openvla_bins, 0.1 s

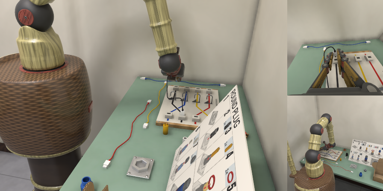R 157 -93 1159, 22 12 97, 96 13 -23, 15. Camera 531, 0 -89 -45

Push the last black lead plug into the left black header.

128 130 129 128 128 129 0
